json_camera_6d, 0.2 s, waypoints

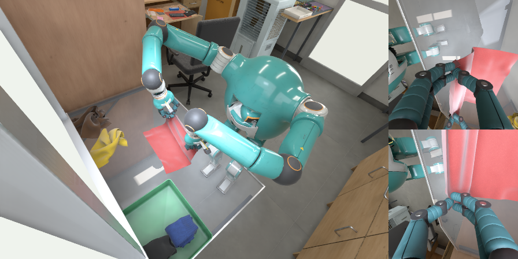R -105 -75 865, 19 44 88, -82 56 -10, 0, tips 0 -8 144, 12 3 146, -12 5 145. L 9 66 770, 2 40 92, -87 46 -19, 0, tips 0 7 146, 12 -5 147, -12 -3 146. Base. Camera 1574, 12 -61 -78
{"right": {"position": [-0.105, -0.075, 0.865], "rotation": [0.540, 0.702, -0.464, -0.820, 0.563, -0.102], "gripper": 0.000, "thumb": [0.000, -0.008, 0.144], "index": [0.012, 0.003, 0.146], "middle": [-0.012, 0.005, 0.145]}, "left": {"position": [0.009, 0.066, 0.770], "rotation": [0.501, 0.790, -0.354, -0.865, 0.465, -0.188], "gripper": 0.000, "thumb": [0.000, 0.007, 0.146], "index": [0.012, -0.005, 0.147], "middle": [-0.012, -0.003, 0.146]}, "base": [0.000, 0.000, 0.000]}

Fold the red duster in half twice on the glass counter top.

{"right": {"position": [-0.094, -0.074, 0.879], "rotation": [0.542, 0.698, -0.469, -0.819, 0.563, -0.108], "gripper": 0.000, "thumb": [0.000, 0.010, 0.134], "index": [0.012, -0.013, 0.137], "middle": [-0.012, -0.009, 0.138]}, "left": {"position": [0.019, 0.068, 0.785], "rotation": [0.502, 0.787, -0.358, -0.865, 0.465, -0.191], "gripper": 0.000, "thumb": [0.000, -0.018, 0.131], "index": [0.012, 0.013, 0.137], "middle": [-0.012, 0.015, 0.137]}, "base": [0.000, 0.000, 0.000]}
